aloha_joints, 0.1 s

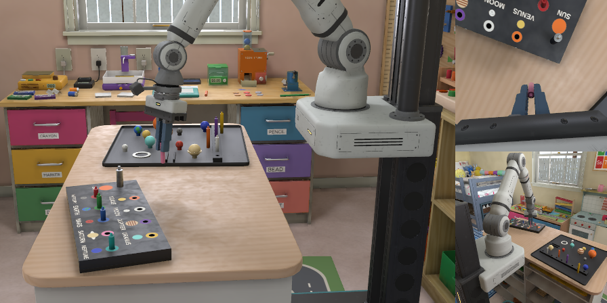R joints -19 37 110 6 26 -24, 560 187 128, 10 8 -99, 62 -79 0, 10. Torso joints 568. Base. Camera 527 1598 553, -9 -95 -30, -100 9 1
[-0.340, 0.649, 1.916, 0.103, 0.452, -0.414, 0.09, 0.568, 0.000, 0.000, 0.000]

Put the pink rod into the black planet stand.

[-0.421, 0.719, 1.784, 0.049, 0.504, -0.232, 0.00, 0.568, 0.000, 0.000, 0.000]
